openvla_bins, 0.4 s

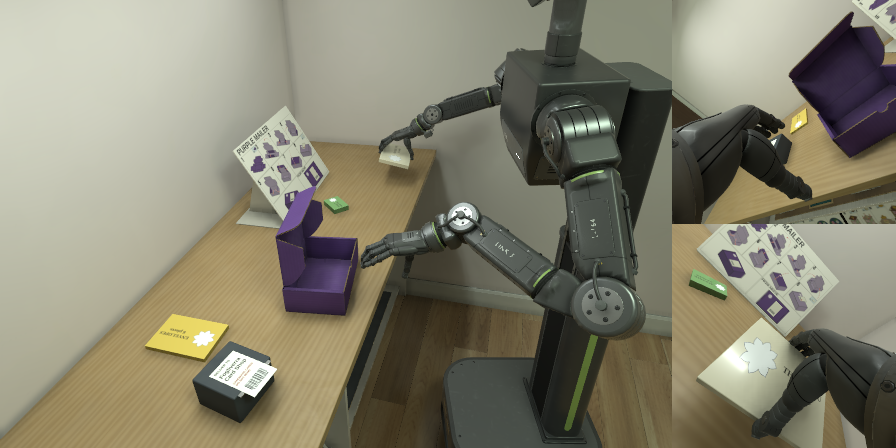R 218 -251 1770, -15 82 56, -97 -24 8, 81, tips 13 -19 99, 17 97 100, 3 97 101, -10 96 99, -23 89 85. L 107 93 1056, -37 77 52, 92 36 13, 81, tips 12 9 103, 18 -86 105, 3 -88 105, -11 -88 103, -23 -86 87. Base. Camera 1629, -7 -85 -53

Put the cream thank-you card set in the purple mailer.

110 159 62 131 103 145 255 128 128 128 128 128 128 128 128 128 128 128 128 128 128 128 128 128 128 128 128 128 255 128 128 128 128 128 128 128 128 128 128 128 128 128 128 128 128 128 128
